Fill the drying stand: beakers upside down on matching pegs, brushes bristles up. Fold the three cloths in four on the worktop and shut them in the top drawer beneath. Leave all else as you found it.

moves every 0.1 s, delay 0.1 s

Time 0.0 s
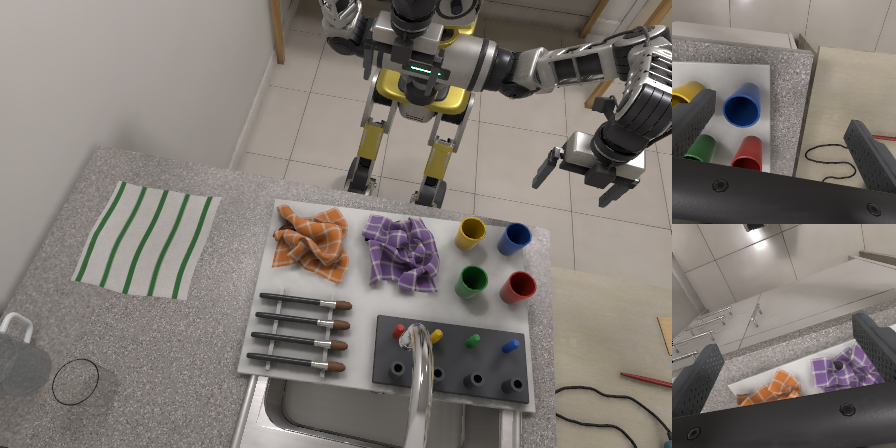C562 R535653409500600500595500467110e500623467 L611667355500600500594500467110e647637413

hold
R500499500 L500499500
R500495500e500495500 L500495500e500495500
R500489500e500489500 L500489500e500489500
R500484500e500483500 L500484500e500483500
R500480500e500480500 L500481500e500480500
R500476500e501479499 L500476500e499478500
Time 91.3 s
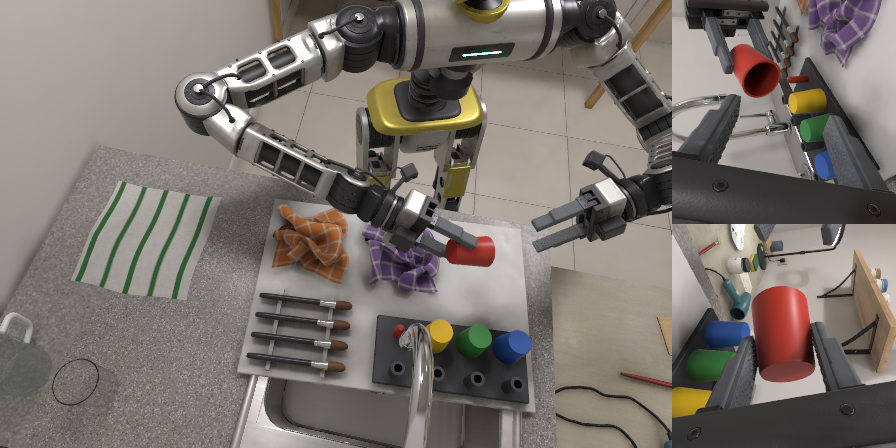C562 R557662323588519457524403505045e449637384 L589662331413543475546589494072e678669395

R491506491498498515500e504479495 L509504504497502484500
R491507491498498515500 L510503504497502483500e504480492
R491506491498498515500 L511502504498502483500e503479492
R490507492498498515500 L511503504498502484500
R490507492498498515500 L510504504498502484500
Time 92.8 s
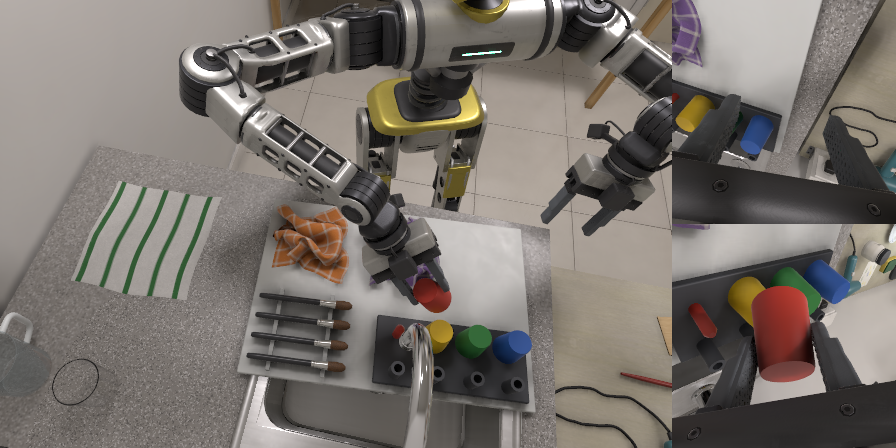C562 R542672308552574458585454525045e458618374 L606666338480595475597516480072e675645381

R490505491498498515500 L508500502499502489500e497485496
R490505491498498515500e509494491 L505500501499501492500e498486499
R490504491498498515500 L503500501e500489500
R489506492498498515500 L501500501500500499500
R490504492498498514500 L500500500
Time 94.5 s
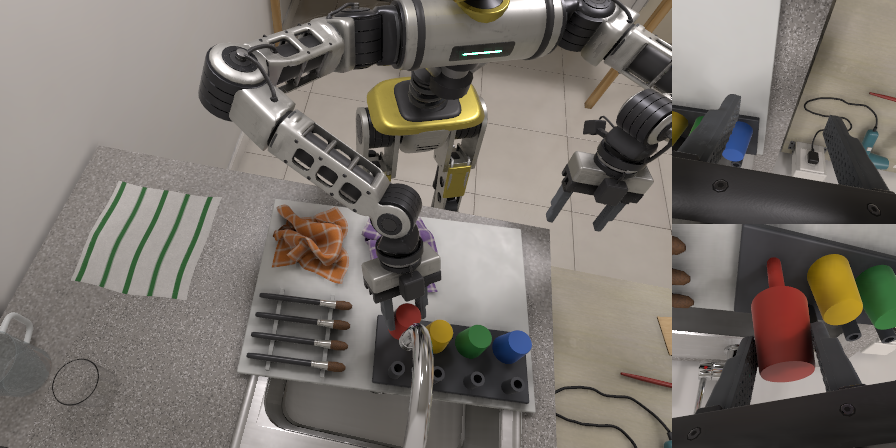C562 R533678300517587453594500534045e467613367 L609666340494597475598500478072e674639380

R500514500e499510497
R500517500
R500518500
R500518501
R500516500
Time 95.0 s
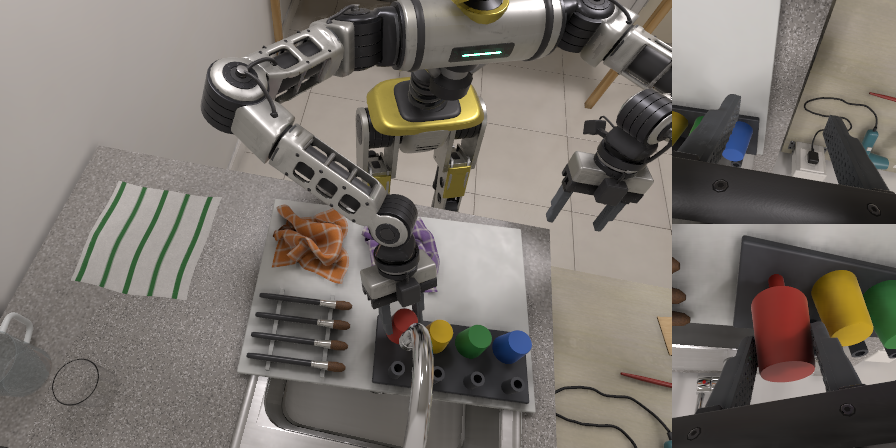C562 R533686300517587453594500534045e467618365 L609666340494596474598500478072e674639380

R500514500
R500511500
R500509500
R500506500
R500504500
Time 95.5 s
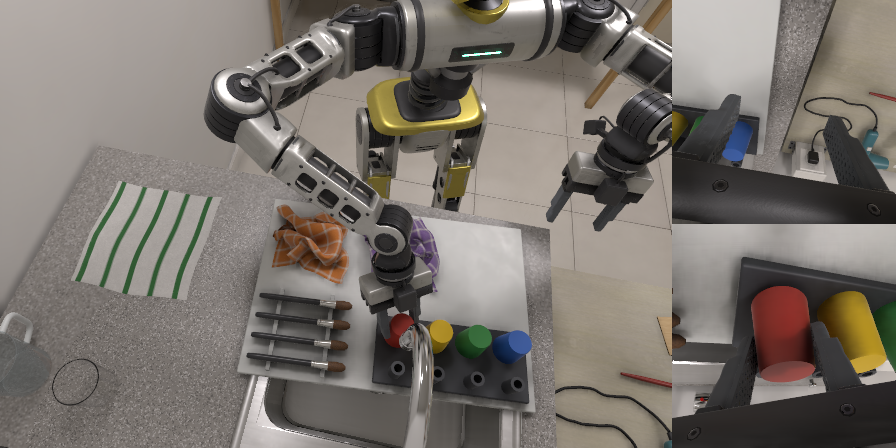C562 R533693300517587453594500533045e468620364 L609666340494596474598500478072e674639380

hold
hold
hold
R500500500500500500513
hold
hold
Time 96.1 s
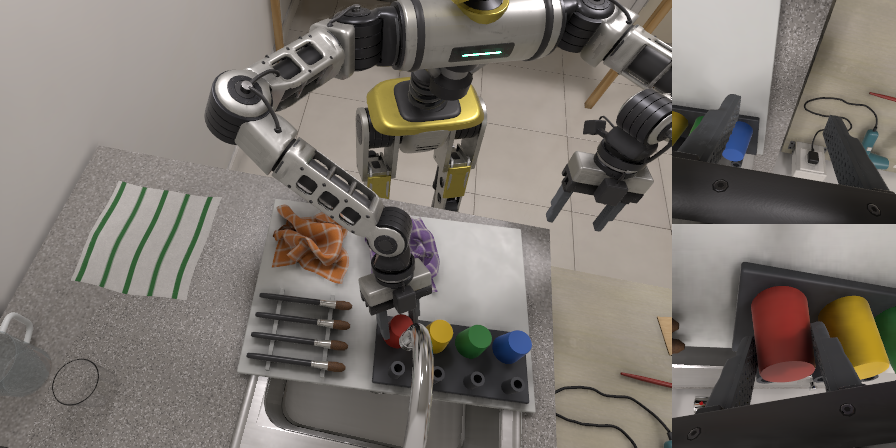C562 R533693300517587453594500533059e468621363 L609666340494596474598500478072e674639380

hold
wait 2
R500497501
R500493501
R500487501
R499483502
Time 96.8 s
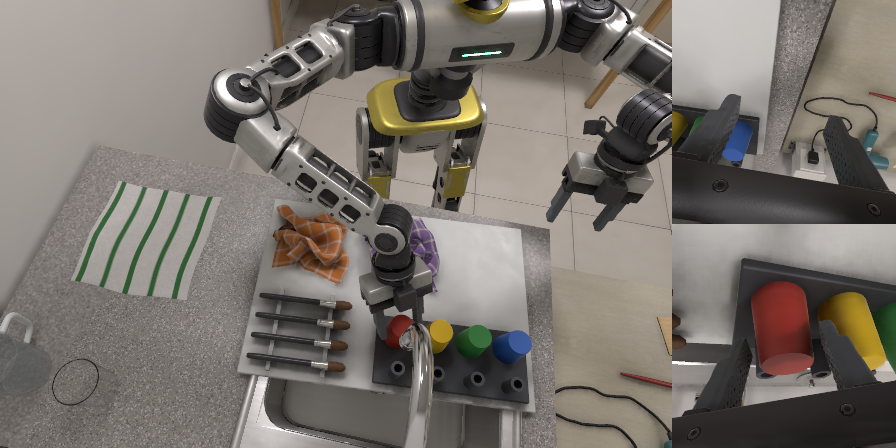C562 R533690300517587453594500534058e467620364 L609666340494596474598500478072e674639380

R499479502
R499477503500501500497
R496479504501503500500e498489506
R493484505501507500500
R489490507502511500500
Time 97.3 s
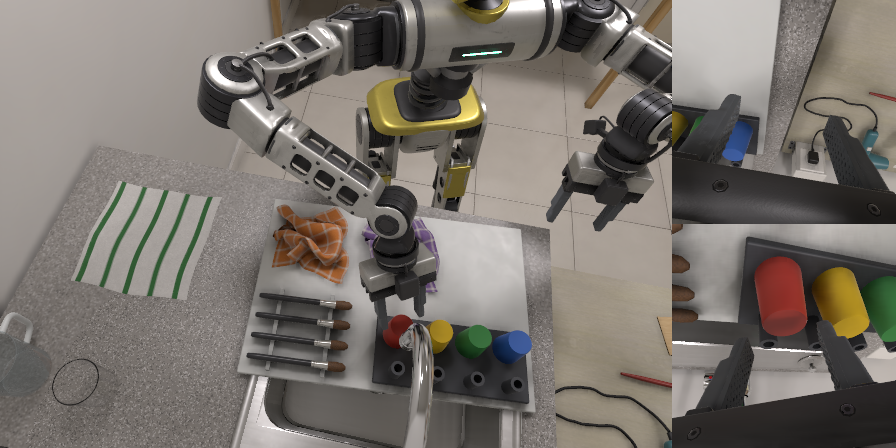C562 R531680302515587453596499528055e465615368 L609666340494596474598500478072e674639380

R485495509503514500497
R483498510503516500500
R483500510503517500497
R483501510504517500500
R482500510504517500497
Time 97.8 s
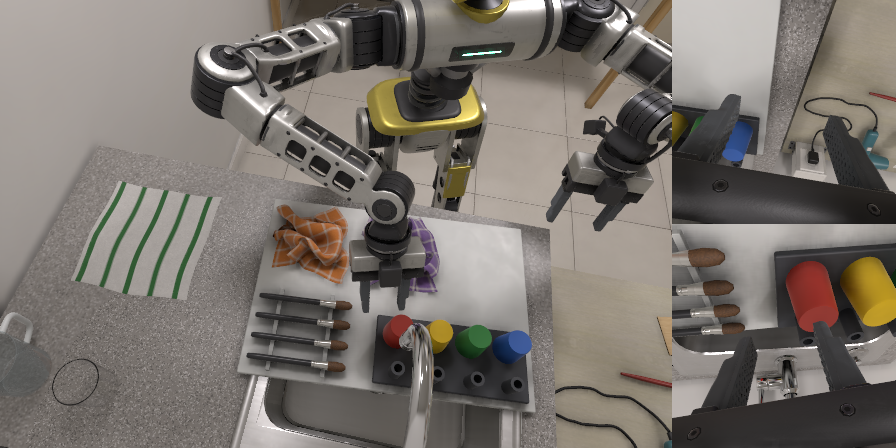C562 R522678307501590456600499499049e463614370 L609666340494596474598500478072e674639380

R482500511503517500500
R483500511503517500497
R484500511503518500500
R484501510503518500497
R485502508503517499500
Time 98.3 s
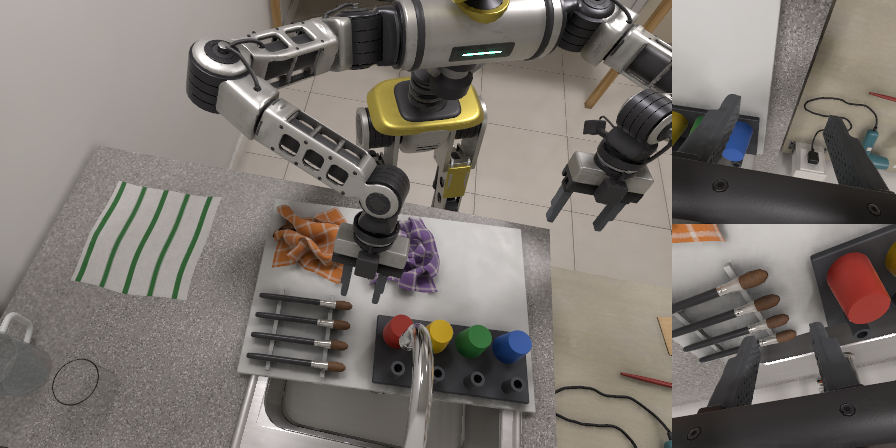C562 R513678312487592463594499467040e461614372 L609666340494596474598500478072e674639380

R487503505502517499500
R489504503501518500500
R490505502501518500497
R491505502500517500500
R491506502500517500500
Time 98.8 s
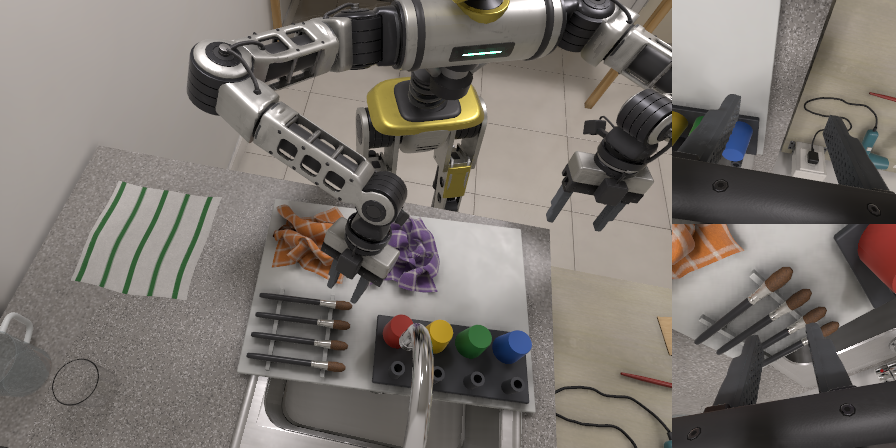C562 R506681314477593471578500438037e462614371 L609666340494596474598500478072e674639380

R491505501500518499500
R491505501500518499500
R491505502500517500500
R491505502501517500497e501507496
R491505502501518499500
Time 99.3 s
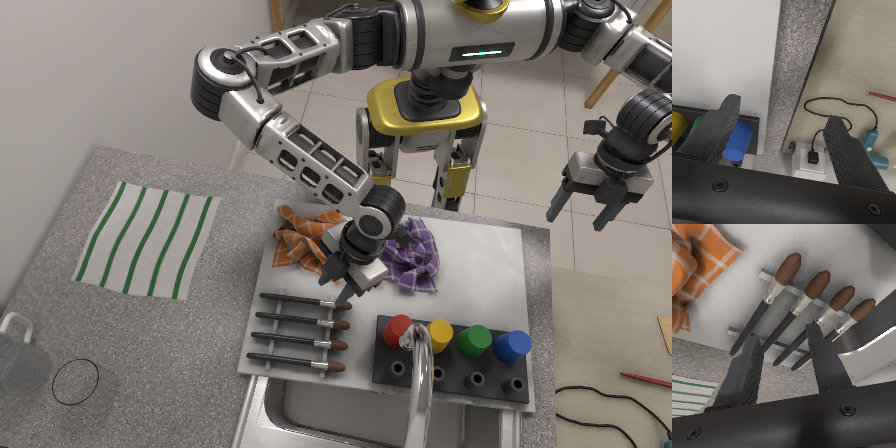C562 R501683314470593480553499415034e463616369 L609666340494596474598500478072e674639380

R491506502500518499500
R492505502500518500500
R492505502500518500500
R492505502500517500500
R491505502500517500497
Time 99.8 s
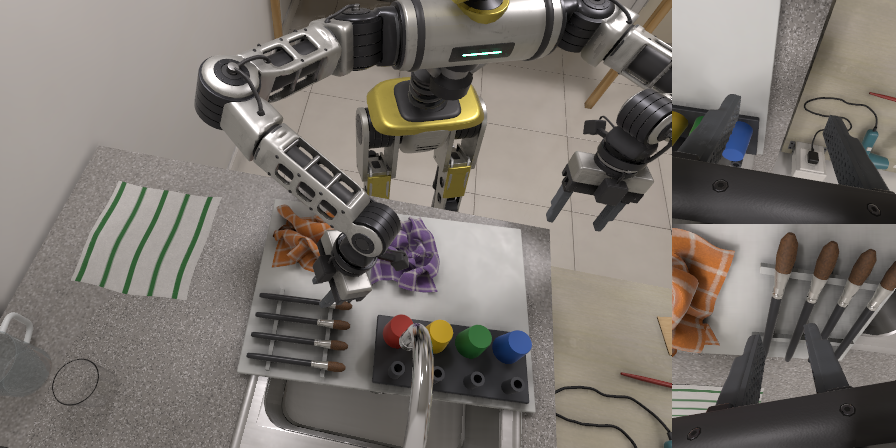C562 R497686315466594492522499402034e464618368 L609666340494596474598500478072e674639380

R492505502500517499500
R492505502500517499500
R493505502501516500500
R494504502501514500500
R496503501500510500500
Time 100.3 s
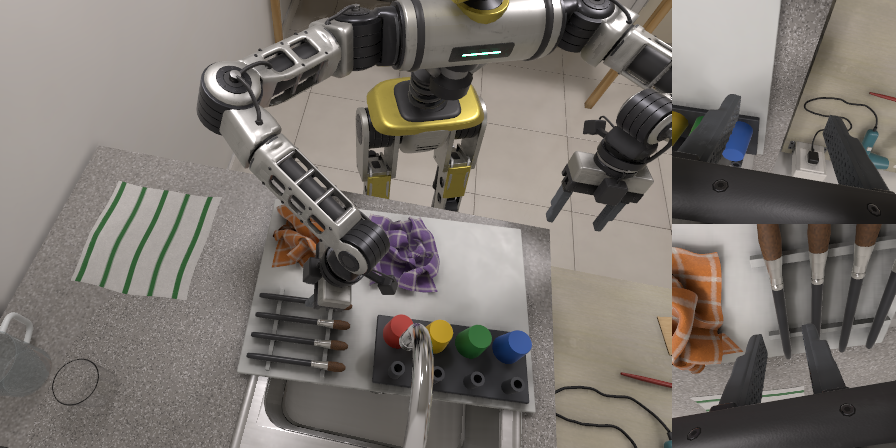C562 R493689316466594503492500400031e465620366 L609666340494596474598500478072e674639380

R497501500500506500500
hold
R500500500
hold
hold
R500502500
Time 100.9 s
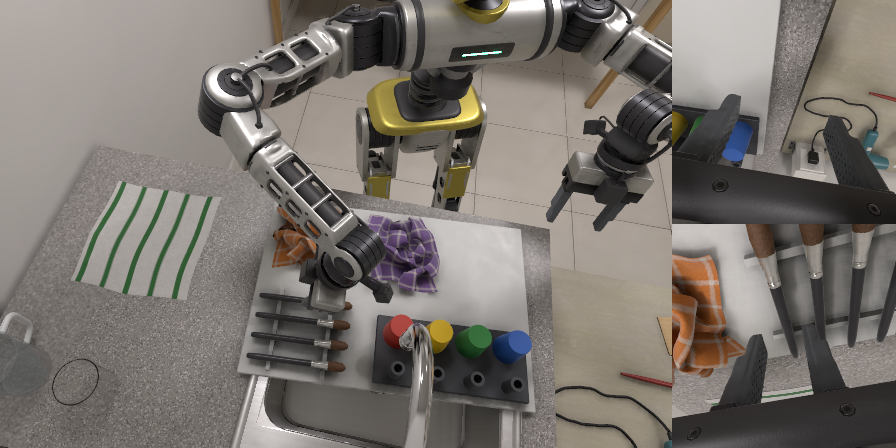C562 R492689316466594505486500401031e465620366 L609666340494596474598500478072e674639380

R500504500
R500508500
R500511500
R500514500500501500500
R500516500
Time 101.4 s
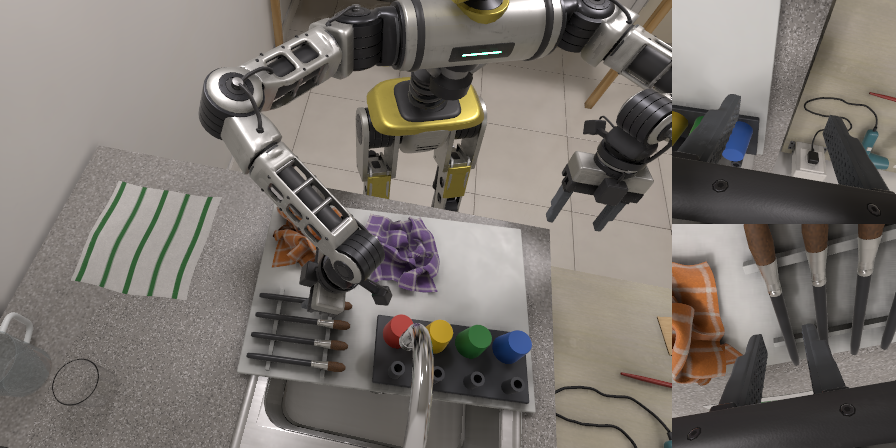C562 R492694316466594505486500401031e465622365 L609666340494596474598500478072e674639380

R500517500
R500516500
R500513500e502501498
R500511500
R500509500
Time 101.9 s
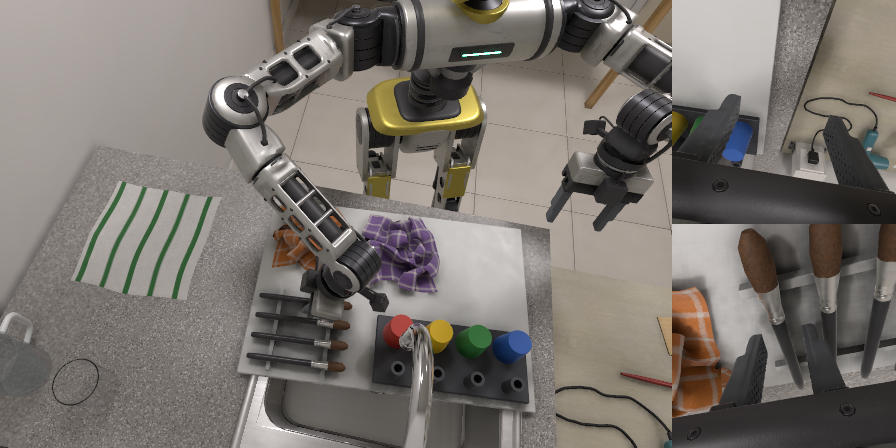C562 R492702316466594505485500401031e466624364 L609666340494596474598500478072e674639380

R500507500
R500504500
R500503500
hold
hold
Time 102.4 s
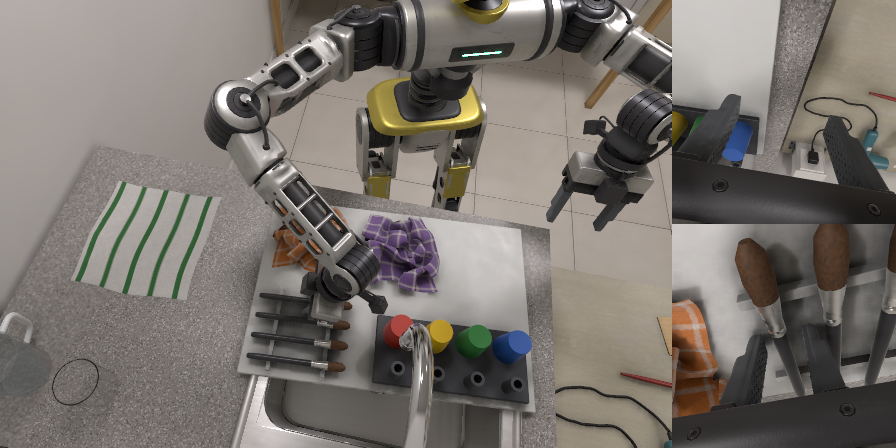C562 R492704316466594505485500401031e467625363 L609666340494596474598500478072e674639380

hold
R501500500500500500493
hold
R500500500500500500493
hold
R500500500500501500493
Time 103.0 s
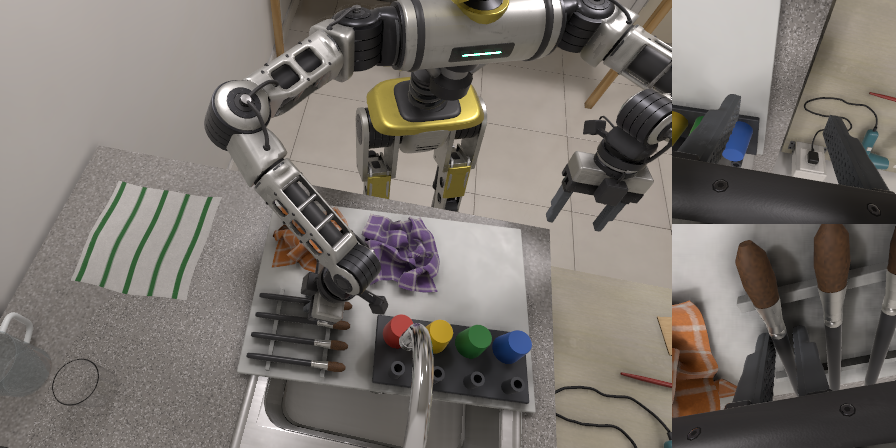C562 R492704316466594505485500401017e467625363 L609666340494596474598500478072e674639380

hold
R500500500500500500496
hold
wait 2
R500497500
R500493500
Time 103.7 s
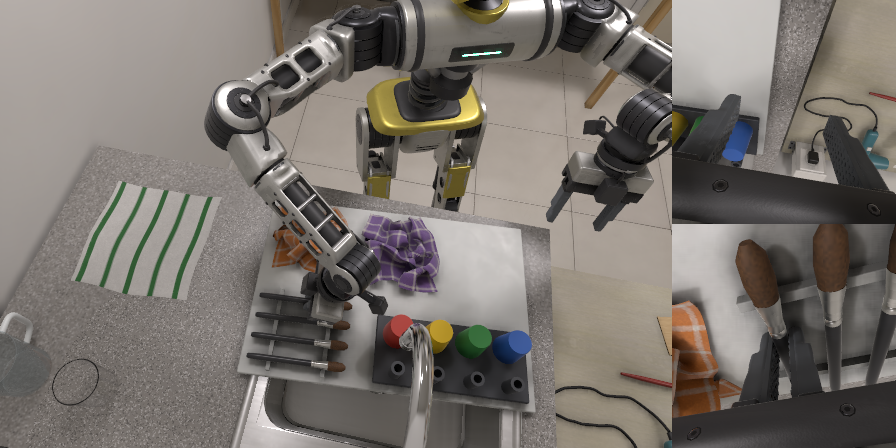C562 R492704316466594505485500401010e467625363 L609666340494596474598500478072e674639380

R500488500
R500483501
R501480501499501499500
R501479501498502497500
R502480501496503495500
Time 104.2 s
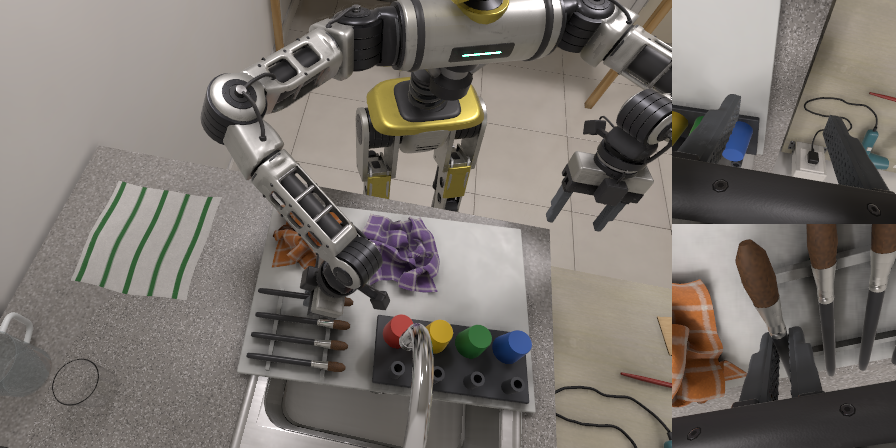C562 R492696316467594505484499401010e464622366 L609666340494596474598500478072e674639380

R503481502494504493500
R505483502492506491500
R506484502491507489500
R506485503490508489500
R505485503490508489500
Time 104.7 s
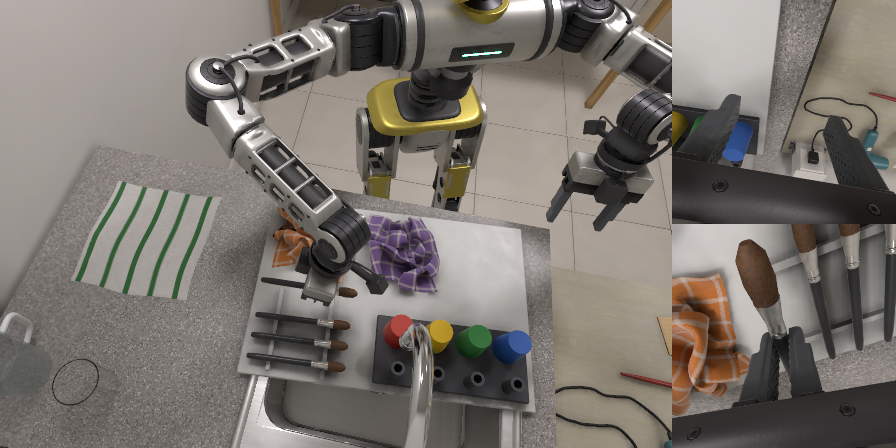C562 R494686317484598495473490404010e456622376 L609666340494596474598500478072e674639380

R505484502490507489500
R505484502490507488500
R506484502491507488500
R506484503491507489500
R506484502490508489500
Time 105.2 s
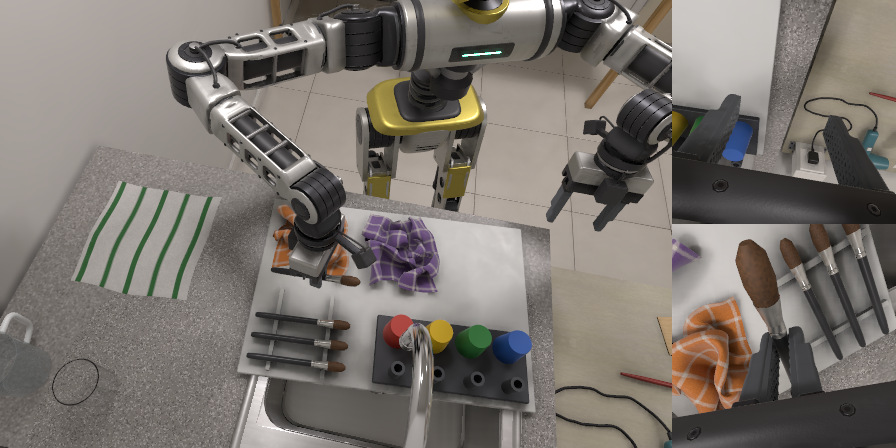C562 R497678319504598478457482412010e448626387 L609666340494596474598500478072e674639380

R508484501490508488500
R513485498490507488500
R518486495490507489500
R525488492491507489500
R531490489490507489500e502494496
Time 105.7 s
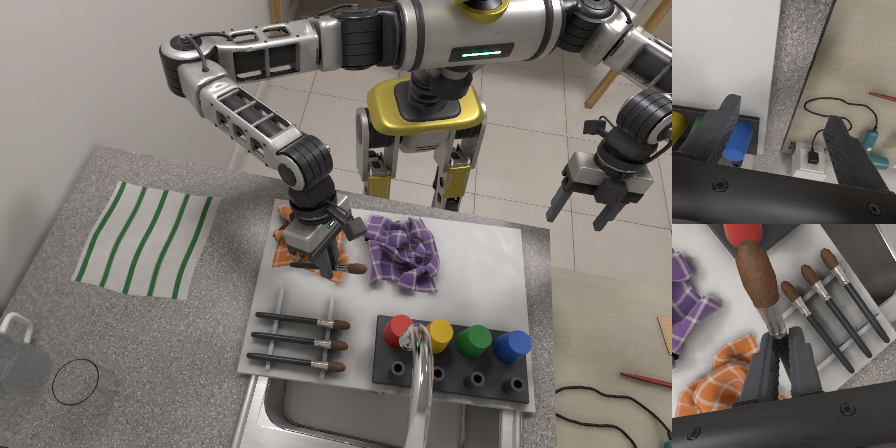C562 R504669318520589460440479423010e445629393 L609666340494596474598500478072e674639380

R534490488490508489500
R534489488490508488500
R534490488490507488500
R533490487490507489500
R533490487490508489500
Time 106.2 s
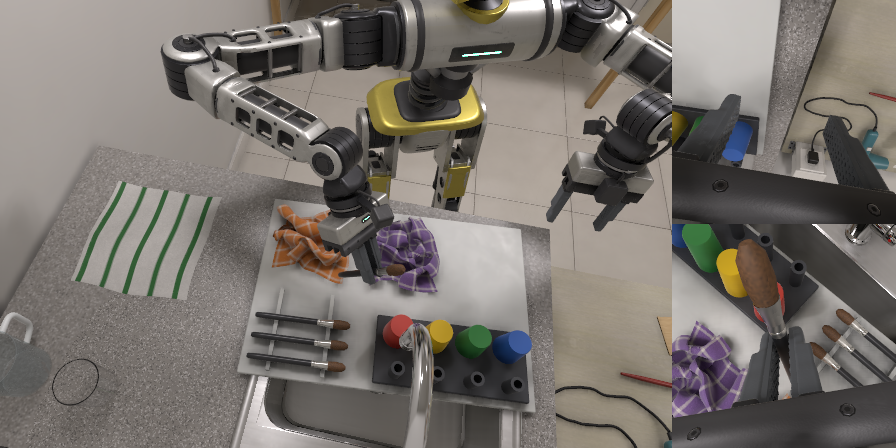C562 R523664313532575442426481436010e448625387 L609666340494596474598500478072e674639380

R533489488490508488500
R533489488490507488500
R533490488490507488500
R532491487491506489500e517495475
R530492485492506491500
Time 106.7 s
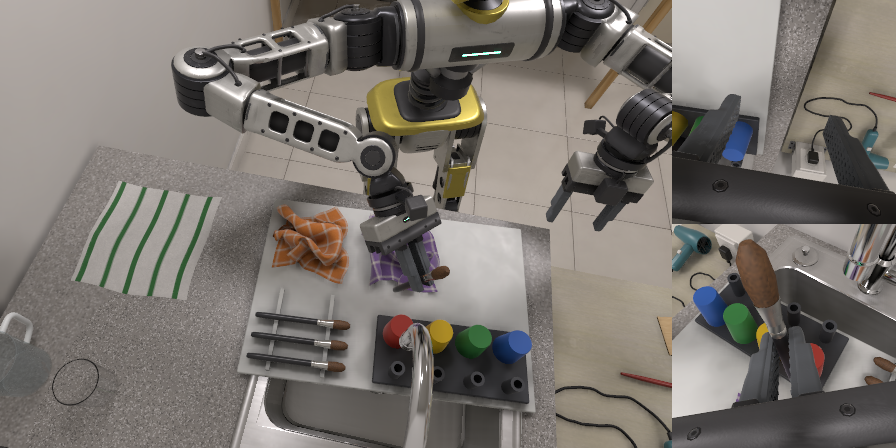C562 R541658307537556426415489449010e456623375 L609666340494596474598500478072e674639380

R528495481494505493500
R527498479496504495500
R525500478497503496500
R524500478497502497500
R524501477497501497500e523501480
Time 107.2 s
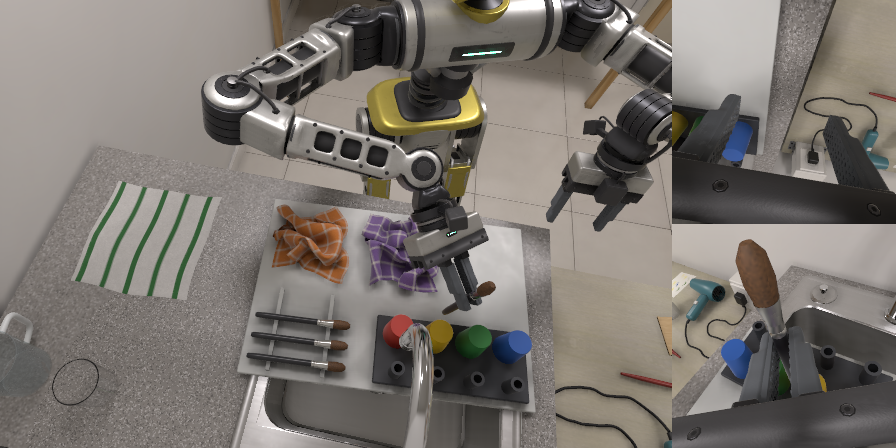C562 R557657297537545419410495457010e469623361 L609666340494596474598500478072e674639380

R524501476497501497500
R524501477498502498500
R525501477498502498500
R525501477497502497500
R524502478497501497500e527504486
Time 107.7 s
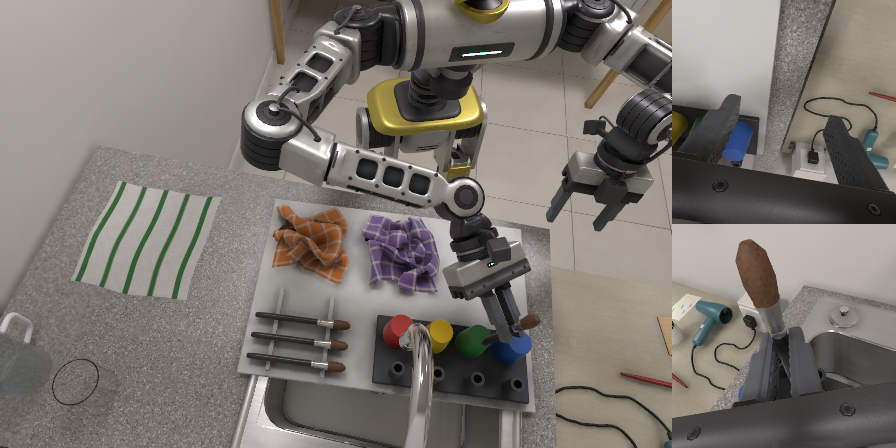C562 R571657285536540416409498459010e484626352 L609666340494596474598500478072e674639380

R521503480498501498500e526503488
R517504482498501498500
R513507485499501498500
R508510488
R504511492
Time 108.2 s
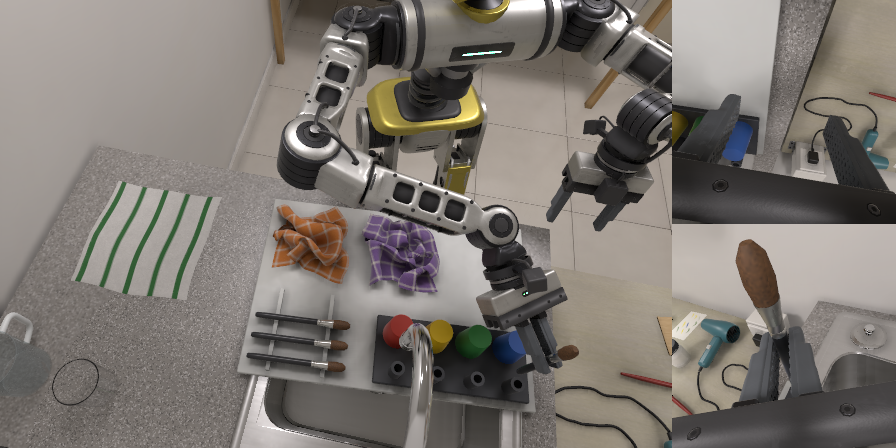C562 R581660275536536414408500462010e495629348 L609666340494596474598500478072e674639380

R501511495
R500508496
R500505497
hold
hold
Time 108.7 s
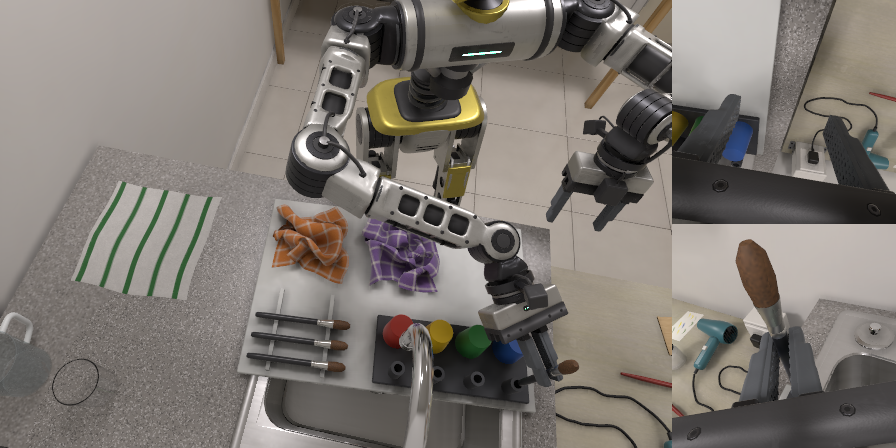C562 R582664273536536414408500462010e497632347 L609666340494596474598500478072e674639380

hold
R500501500
R500502500
R500504500
R500506500
R500508500
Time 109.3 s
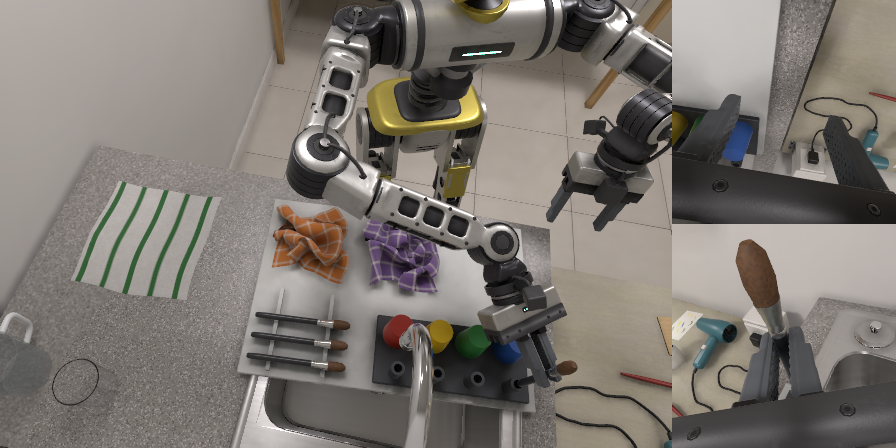C562 R582666273536536414408500462010e497633347 L609666340494596474598500478072e674639380

R500509500
R500510500
R500510500e503502499
R500510500e502504499
R501510501e503503499
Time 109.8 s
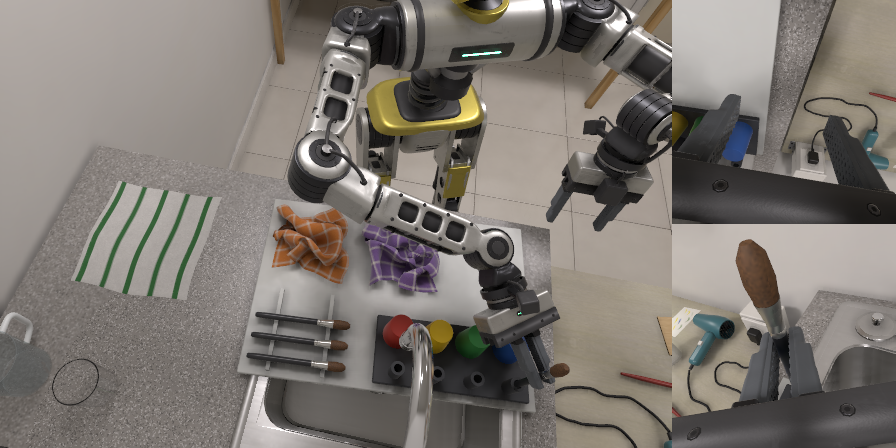C562 R582671273536536414408500461010e497636347 L609666340494596474598500478072e674639380

R503512502e510484498
R501511500e516468498
R498506499e513474499
R497504499e507487500
hold
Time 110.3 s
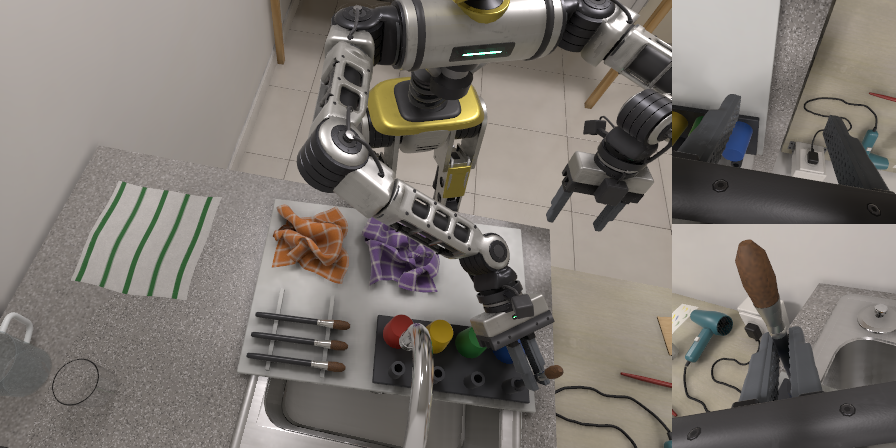C562 R582676273536536414408500461010e502626347 L609666340494596474598500478072e674639380

hold
hold
R500500500500500501522
hold
hold
hold
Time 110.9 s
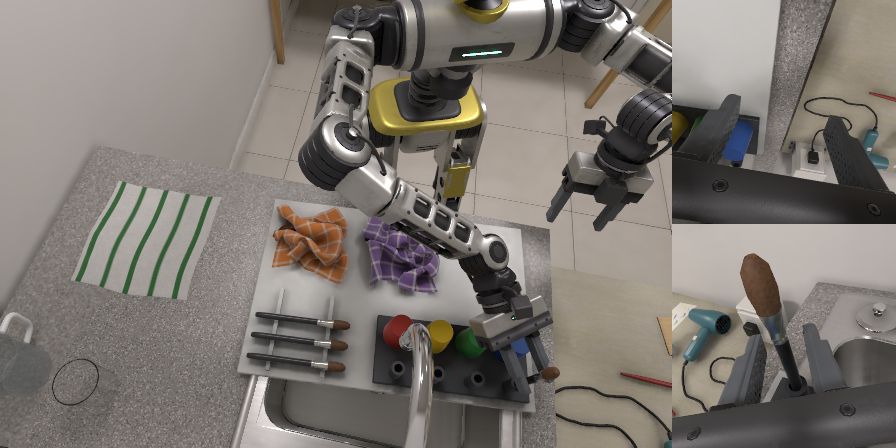C562 R582676273536536414408500462032e503626347 L609666340494596474598500478072e674639380

R500500500
hold
hold
hold
hold
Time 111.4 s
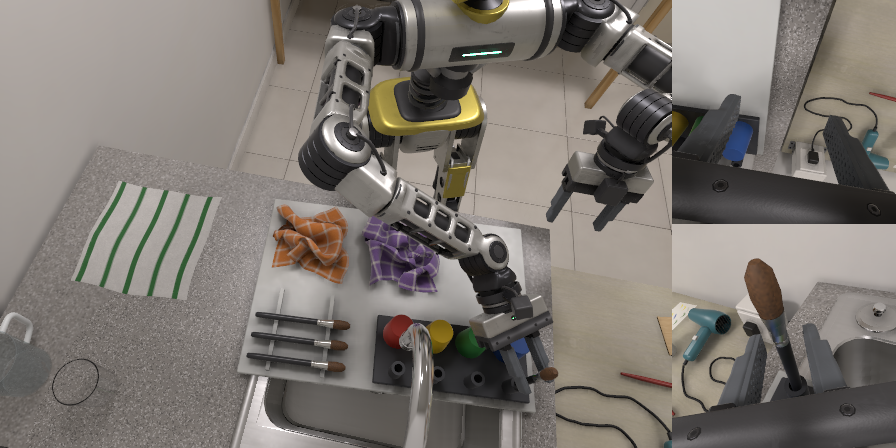C562 R582676273536536414408500461032e503626347 L609666340494596474598500478072e674639380

hold
hold
hold
R499499503
R498498506
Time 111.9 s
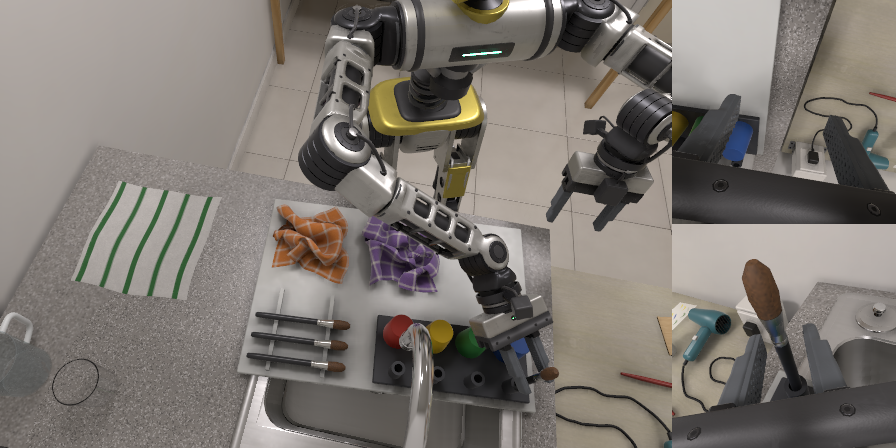C562 R582676273536536414408500462032e502626347 L609666340494596474598500478072e674639380

R496495511
R494493515e490491504
R491493519e489488505
R487493521501500501500
R482494523502499502500
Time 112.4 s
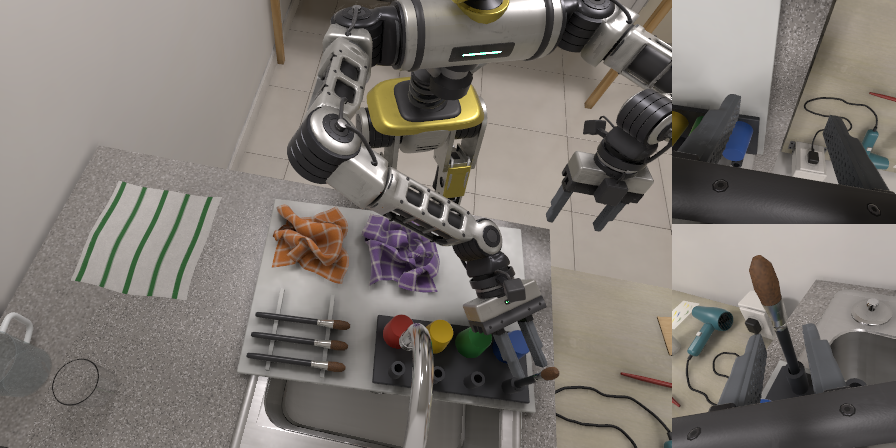C562 R578673281536536414408500461032e496621349 L609666340494596474598500478072e674639380

R477495524503498503500e470493513
R473496525504497504500e466496516
R470497526505497505500e461498520
R469497527505496505500e462500523
R469497526504496505500e463502525
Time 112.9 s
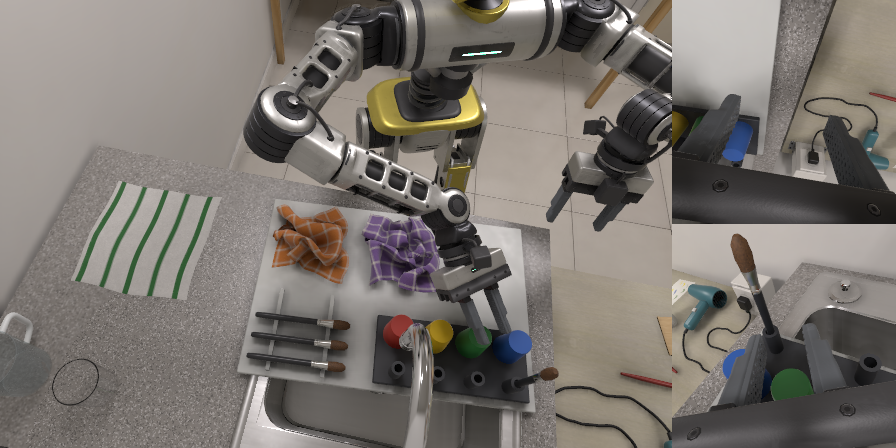C562 R563671294537544418410495457032e477619358 L609666340494596474598500478072e674639380

R468497526504496506500e466503527
R468497525505497506500e468500529
R468499522506496507500e471502530
R469501519507495508500e474503530
R469503514508494509500e478505528
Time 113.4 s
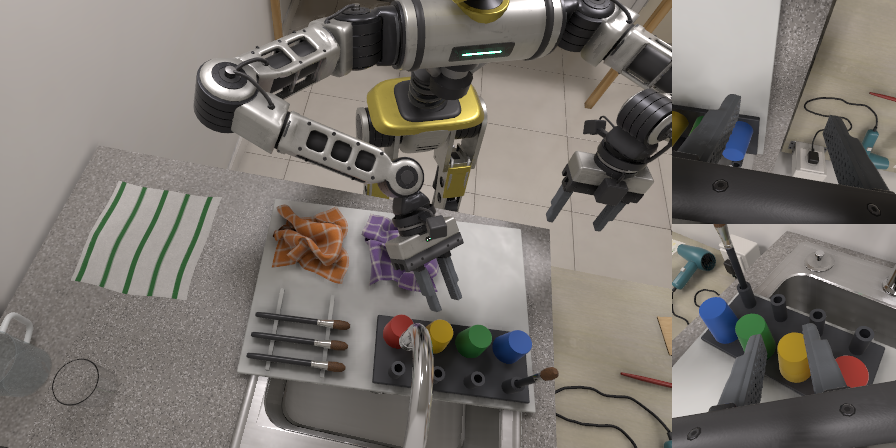C562 R545670306537556425414489450032e458620373 L609666340494596474598500478072e674639380

R469505511509493510500e483502525
R469506509510493511500e485502522
R469506508510493512500e489506517
R469506508510492512500e492506514
R468506508511492512500
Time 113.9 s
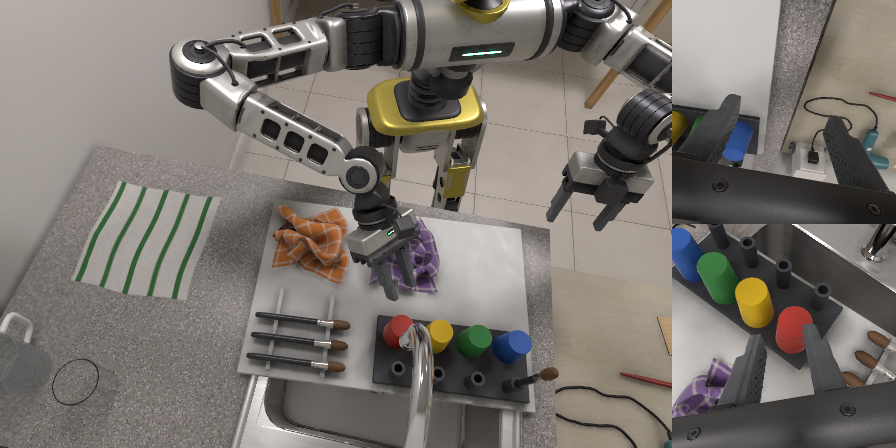C562 R528672311532574440425482437032e450623384 L609666340494596474598500478072e674639380

R468506508511492512500
R469506509510492512500
R468506509510492512500
R468505508510493512500
R470506506510493512500
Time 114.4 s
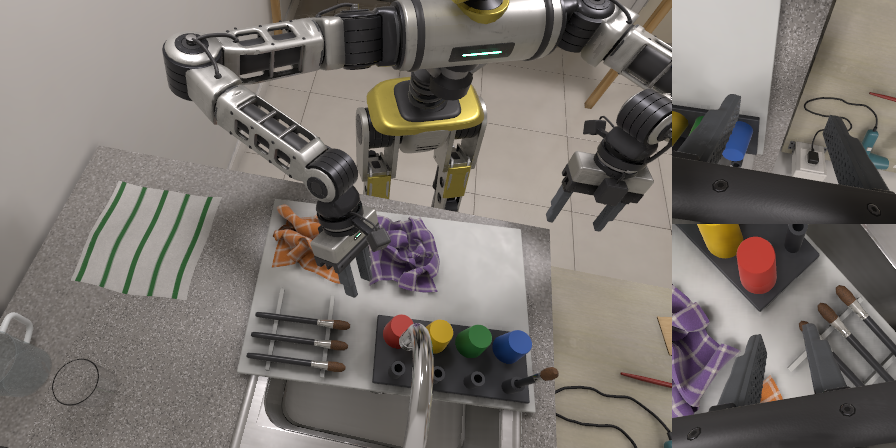C562 R510675315521589459440479423032e448624388 L609666340494596474598500478072e674639380

R474507504510492512500
R480509501510492512500
R485511497510493512500
R488512494510493512500
R490512493510493512500
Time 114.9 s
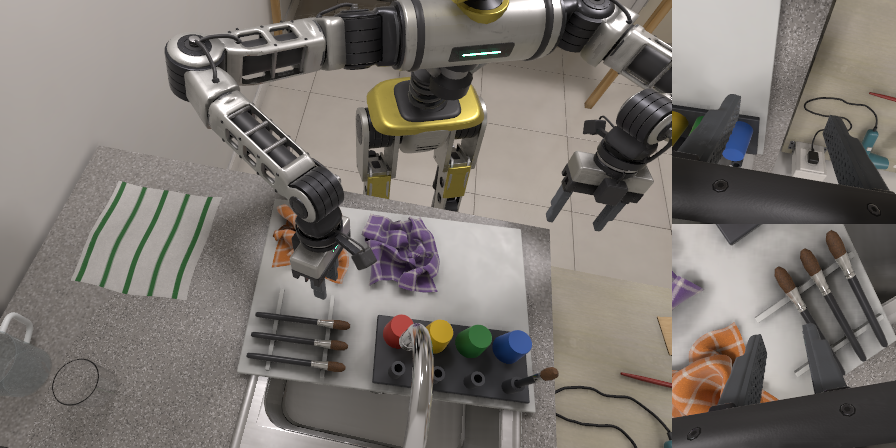C562 R499680315504597478456481412032e452621381 L609666340494596474598500478072e674639380

R492512493510493511500
R492512493510492511500
R491511492510492512500
R491511492510493512500e518502477
R492511493509493511500e517506478
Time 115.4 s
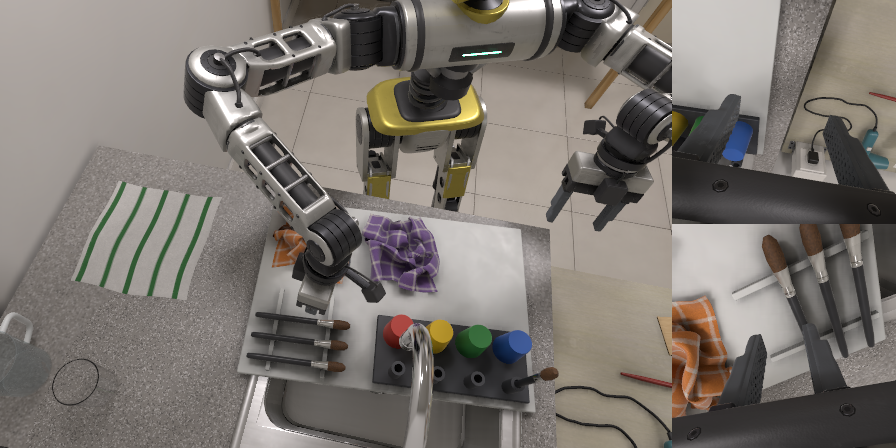C562 R494686310483598495473490404032e462619369 L609666340494596474598500478072e674639380

R492512493509493511497
R493513494507494509500
R495515495506496507500
R496518497503497504500
R498519499501499502500
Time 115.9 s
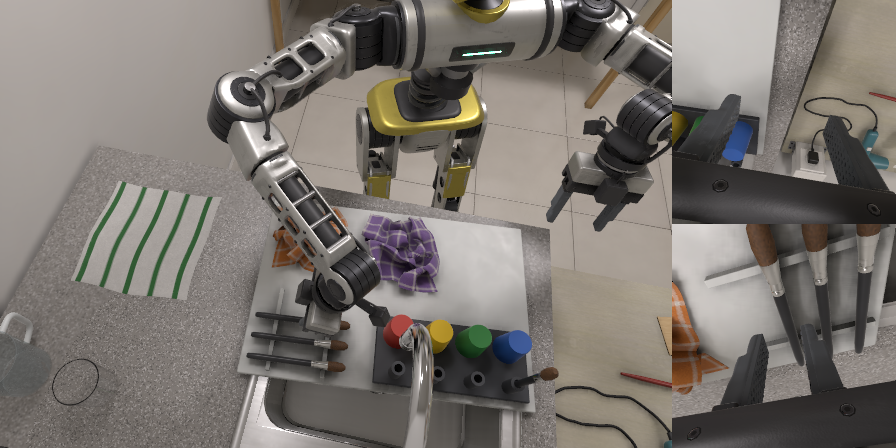C562 R491694307467594505484500401029e470622361 L609666340494596474598500478072e674639380

R499518500
R500516500500500500500
R500512500
R500509500
R500506500e498508500
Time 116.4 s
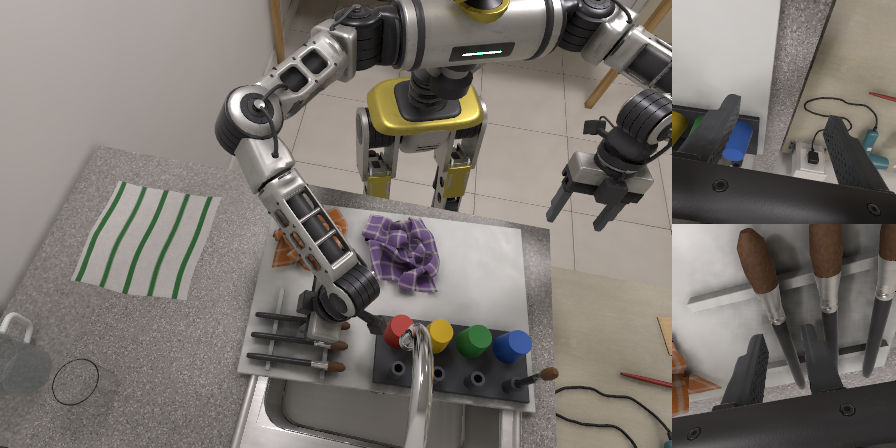C562 R490702307466594505484500401029e471625360 L609666340494596474598500478072e674639380

R500503500e497508501
R500502500e498505501
hold
hold
hold
